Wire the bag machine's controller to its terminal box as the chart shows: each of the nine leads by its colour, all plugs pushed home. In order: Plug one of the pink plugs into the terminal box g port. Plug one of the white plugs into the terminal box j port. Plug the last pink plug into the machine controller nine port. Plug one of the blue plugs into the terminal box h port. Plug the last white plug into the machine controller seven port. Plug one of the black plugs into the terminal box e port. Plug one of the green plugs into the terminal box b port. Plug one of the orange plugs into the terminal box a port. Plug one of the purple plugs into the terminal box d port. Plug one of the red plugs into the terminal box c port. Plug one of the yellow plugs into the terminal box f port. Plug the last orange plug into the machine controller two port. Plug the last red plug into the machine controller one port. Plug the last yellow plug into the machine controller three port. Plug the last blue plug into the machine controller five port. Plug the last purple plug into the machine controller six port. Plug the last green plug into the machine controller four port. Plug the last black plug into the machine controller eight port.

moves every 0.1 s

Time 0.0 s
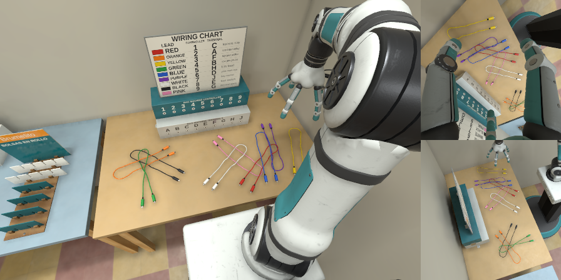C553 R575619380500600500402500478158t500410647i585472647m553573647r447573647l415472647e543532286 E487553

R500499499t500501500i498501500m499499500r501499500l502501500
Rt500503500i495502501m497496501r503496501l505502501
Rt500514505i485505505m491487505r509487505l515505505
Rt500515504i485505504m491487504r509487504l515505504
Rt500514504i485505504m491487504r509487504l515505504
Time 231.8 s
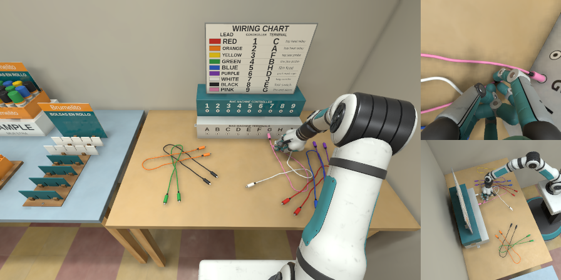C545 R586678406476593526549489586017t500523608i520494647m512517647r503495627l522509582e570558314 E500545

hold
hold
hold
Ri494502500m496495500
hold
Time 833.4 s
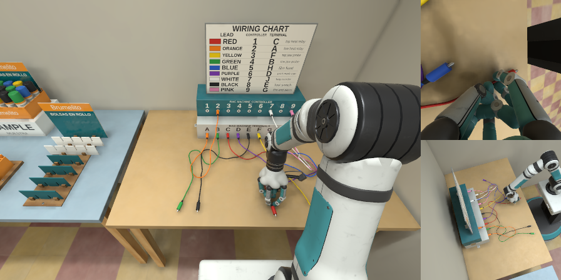C545 R558677342503594466408490463018t500524607i518495650m508511648r503488624l523509579e550542297 E500545

Ri494502499m496495499
Ri492502499m497495499
Ri492502498m497494498
R500502498m496493496
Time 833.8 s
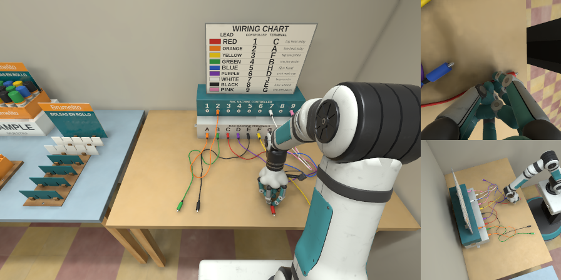C545 R558677342503594466408490463015t500525606i517495651m505508648r503488624l523509579e550542297 E500545

R500501498m498497498
R500499499m500499499
R500495499
R500490499t500503493i495502498
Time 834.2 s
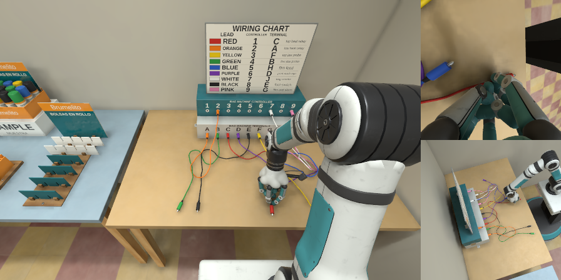C545 R558676342503594466408489463013t500525605i514495650m503507646r503488624l523509579e550542295 E500545

R501487499i495502498m504500501
R501488499i495502499m503500501
R501492499t500503494m502500501
R500496499t500504494
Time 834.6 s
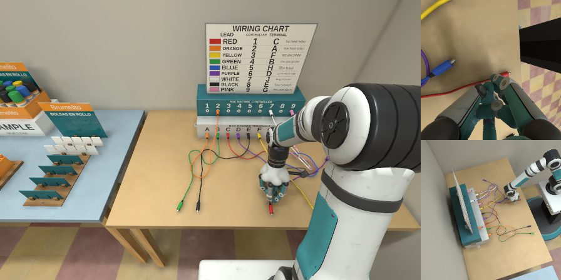C545 R558672342503594466408489463014t500524606i511496650m505507647r503488624l523509579e549540292 E500545

Rt500504494m500499500
hold
R501499499t500503493r509495488
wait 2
Rt500503494
Rt500503494
hold
Rt500504494
Rt500503493i501500500m502501500
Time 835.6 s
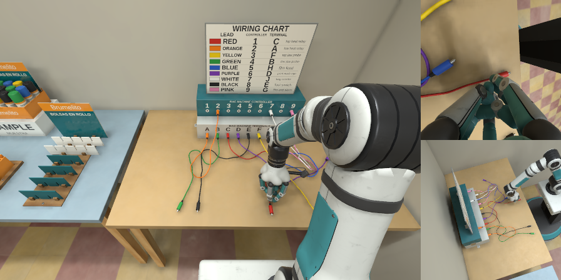C545 R558672342503594466408489463014t500525605i510496650m504507647r503488624l523509579e549540292 E500545

Ri507499501m505505501
hold
Rt500503494i507499501m505505500
Rt500504494i506498501m504505500
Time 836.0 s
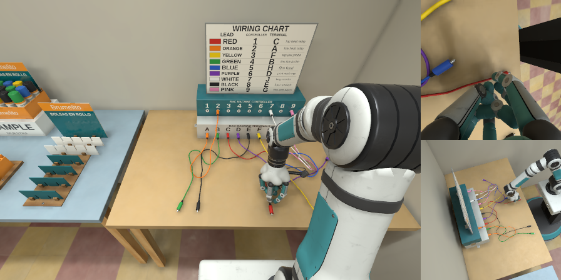C545 R558672342503594466408489463018t500524606i517495651m509512647r504488624l523509579e549540292 E500545

Rt500504494i506498500m504505500
Rt500504494i506498500m504505500
Rt500503493i506498500m504505499
Ri506498500m504505499
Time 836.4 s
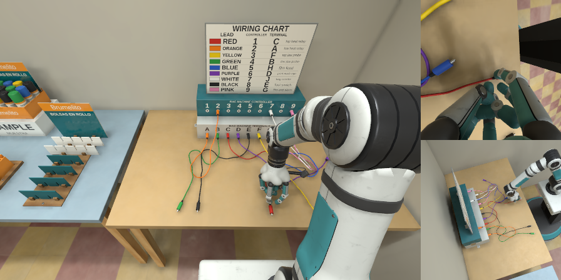C545 R558672342503594466408489463023t500525605i523492651m513517646r503489624l523509579e549540292 E500545

Ri506498500m504506499
Ri506498499m504505500
Rt500503494i506498499
hold
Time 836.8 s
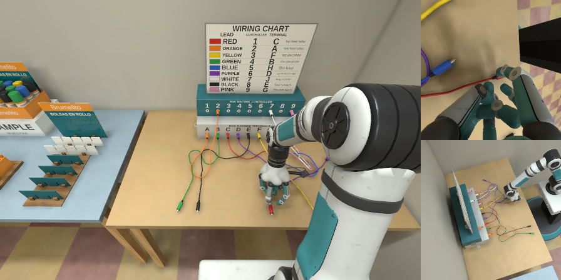C545 R558672342503594466408489463027t500524605i529490650m517523646r503488624l523509579e549540292 E500545

Rt500503494i501500498
R500503499500505500500t500504494i498501498
R500508499500513500500t500504494i497501497
R500512499500514500500
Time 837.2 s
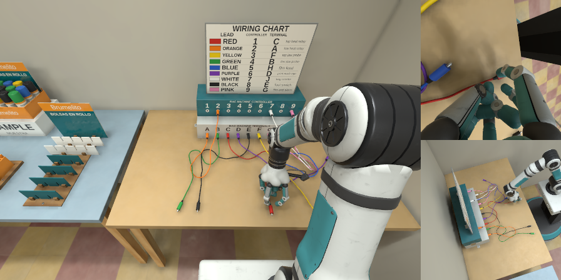C545 R558674342499594466404489474028t500525608i528491647m517523646r504488624l523509579e550541294 E500545

R500514498500508500500
R500511497
R500506496
R500502495
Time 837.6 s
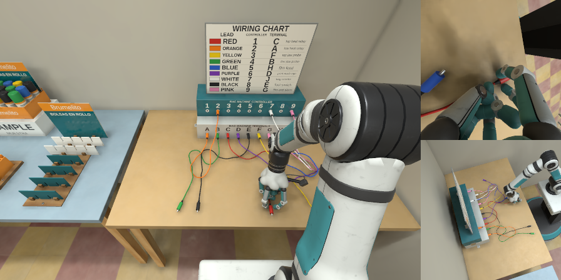C545 R558678341497594466403489478028t500525606i527491647m517523646r503488624l523509579e551542297 E500545

R500500495
hold
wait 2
Ri494502501m496495501
hold
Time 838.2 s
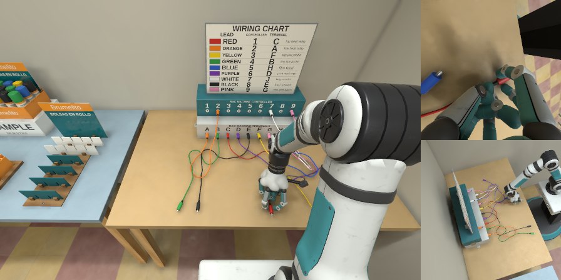C545 R557678340497594466403489478028t500525608i527491647m517523647r504488624l523509579e551542296 E500545

Ri494502501
Ri494502500m496495500
Ri494502500m496495500
Ri494502500m496494500
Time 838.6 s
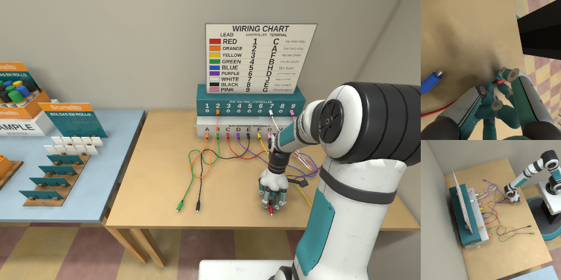C545 R557678340498594466403490478024t500525606i523492649m513518648r503488624l523509579e551542296 E500545

Ri494502500
Ri494502500m497494500
Ri494503500
Ri494504500m498493499
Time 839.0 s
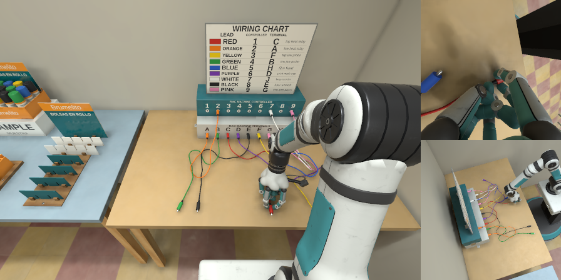C545 R557678340498594466403489478022t500525607i521492651m512517650r504488624l523509579e551542296 E500545

Rm498493499
Ri493505499m498493499
Ri493505498m498492499
Rm498491498
R501503499
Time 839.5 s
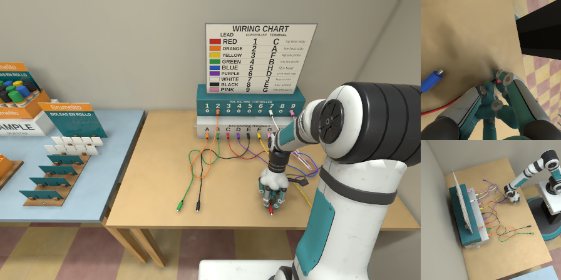C545 R557677340498594465403489478021t500525606i521492652m511515652r503488624l523509579e551542296 E500545

R501500499i493506497
R501496499i493506498
R501492499
R501488499i495506498m501493498
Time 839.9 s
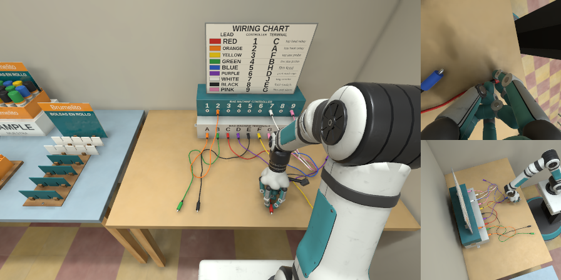C545 R558676340497594466403489478020t500525607i519492653m509515651r504488624l523509579e550541294 E500545

R500488499m501493499
R500491499i495506498
R501495499
R501498499
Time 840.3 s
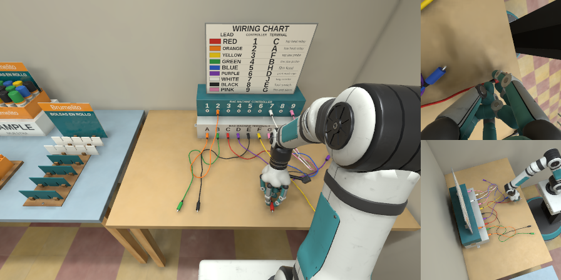C545 R558672340498594466403489478020t500525606i518492653m509515652r503488624l523509579e550540291 E500545

hold
hold
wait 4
R498497498502510500500
R496495497504520500500
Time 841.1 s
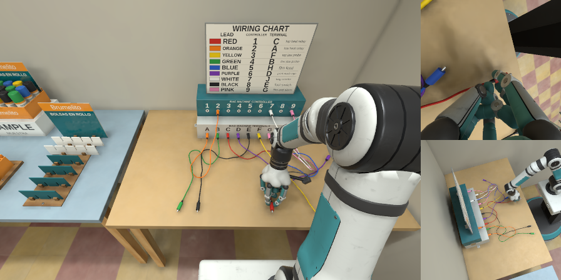C545 R557672340496594467402490484020t500525606i518492653m508514652r503488624l523509579e550539290 E500545

R495493495505525499500
R494492495505528498500
R493493496504529498500
R493494496504529498500
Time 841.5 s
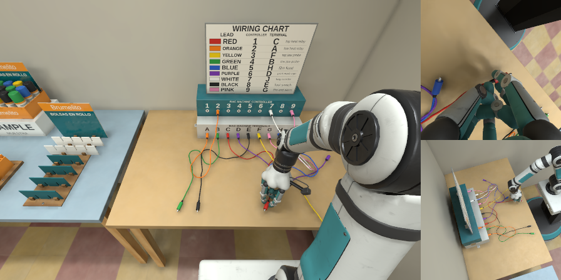C545 R554669339487597478403492524020t500525607i518492653m508515652r504488624l523509579e550536282 E500545

R492495496504529498500
R492495496503529498500
R491496497502529498500
R491497498501529498500
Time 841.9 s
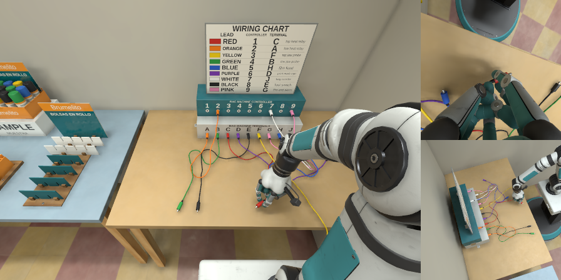C545 R550667338483598489423494563020t500525608i518492653m509515652r504488624l523509579e548534273 E500545

R490498498501529498500
R490498498501529499500
R489498499501529499500
R489498499500529499500
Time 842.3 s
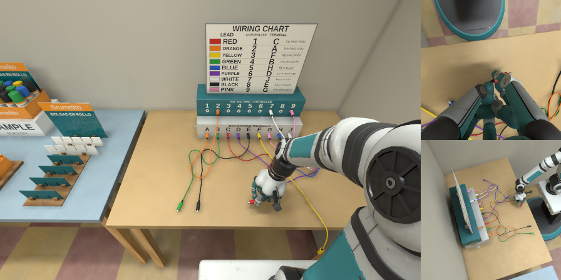C545 R545667338483599498457494590020t500525606i517492653m509515652r504488624l523509579e547534267 E500545

R489498501500529499500
R488499502500529499500
R488499503500529499500
R488499505499529500500
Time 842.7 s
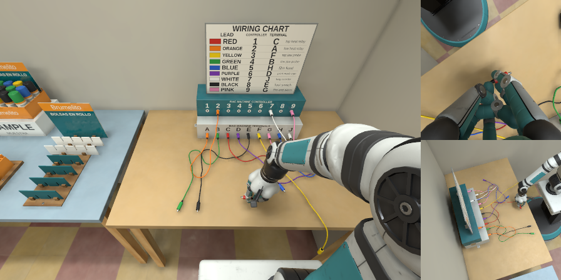C545 R540666339486599505500495600020t500525608i517492653m509515652r504488624l523509579e546533263 E500545

R488499507499528500500
R487499508500527500500
R487500510500527500500
R488500512500526501500
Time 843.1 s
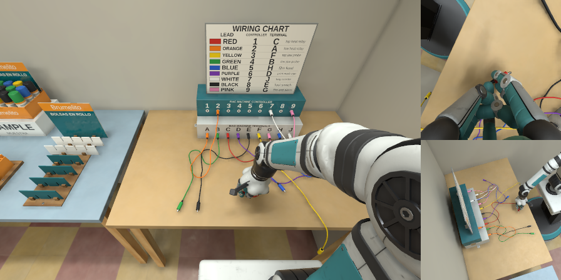C545 R534666343490599509541496591020t500525606i517492653m509515652r503488624l523509579e545533265 E500545

R488500514500525501500
R488499515500524500500
R488500517500523500500
R489500520501522501500
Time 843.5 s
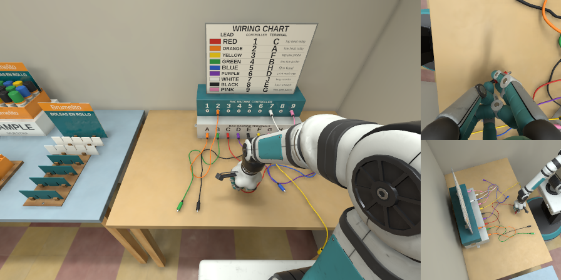C545 R528666350494599512571496570020t500525607i517492653m509515652r504488624l523509579e544534270 E500545

R491501522501519501500
R492500524500517500500
R492500526500515500500
R493501527500513500500
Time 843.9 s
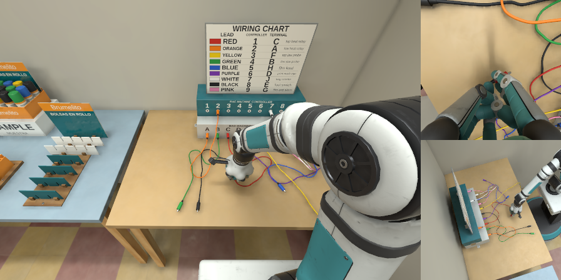C545 R524667361497599513587496549020t500525606i517492653m509515652r503488624l523509579e541536279 E500545

R494501528500512500500
R495500529501510500500
R497500529501508501500
R498501528501507501500
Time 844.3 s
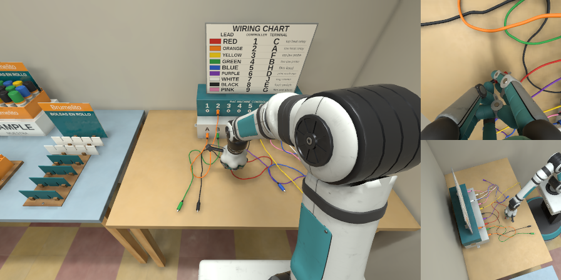C545 R522668374499599514594496535020t500525607i517492653m509515652r504488624l523509579e539539290 E500545

R499501525501505500500
R499501520
R500500511500501500500
hold
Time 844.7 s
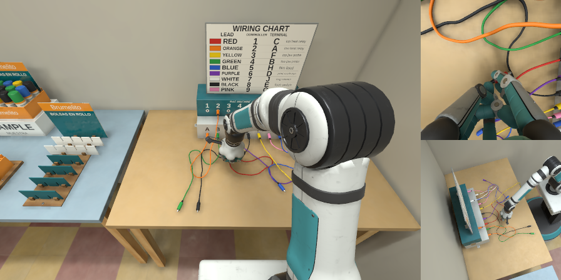C545 R521669383500599513595496530020t500525606i517492653m509515652r504488624l523509579e538542296 E500545

hold
R501499499501500500500
R501499499
hold
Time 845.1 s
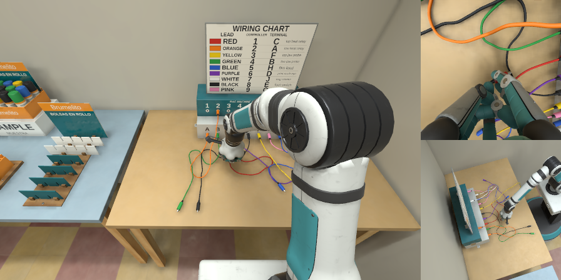C545 R521669383500599514595496530020t500525607i517492653m509515652r504488624l523509579e538542296 E500545

hold
R501500504500494500500
R501502509500488500500
R501503512500485500500
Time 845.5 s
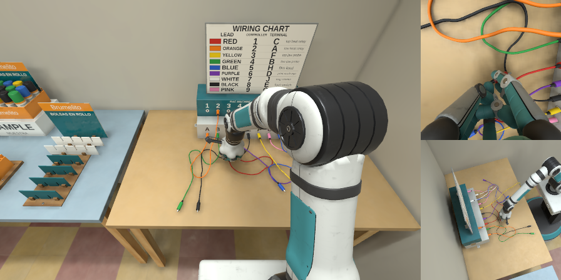C545 R521669386499599514591496541020t500525607i517492653m509515652r504488624l523509579e538543298 E500545

R501503512500484500500
R501503512500484500500
R501504512501486500500
R501507508501490500500
